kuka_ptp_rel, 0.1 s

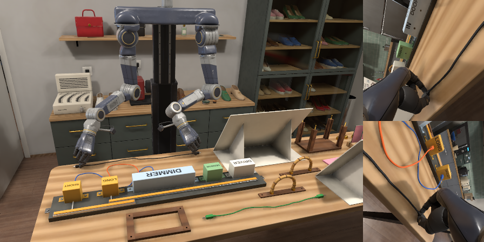R joints 83 2 -50 80 12 -36 -57, 441 -442 14, 7 -47 -88, 99 13 0, 0, tips 15 37 123, 16 59 125, 7 45 63, -10 42 57, -22 41 51. L joints 21 10 -77 77 -36 -83 56, 401 97 14, -3 48 -88, -100 -8 -1, 0, tips 15 -36 123, 16 -58 124, 7 -44 67, -10 -40 59, -21 -40 54. Torso joints 711. Base. Camera 1537 -188 704, -90 17 -41, 17 98 3

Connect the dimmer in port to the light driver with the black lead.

R: PTP_REL {A1 0.18, A2 -0.49, A3 0.25, A4 1.44, A5 0.57, A6 -1.24, A7 -1.42}
R: GRIP(0.0)
R: SET_ring({ring_x -0.9, ring_y 0.7, ring_z -0.7})
L: PTP_REL {A1 0.23, A2 0.27, A3 0.21, A4 0.90, A5 1.05, A6 -0.29, A7 -1.93}
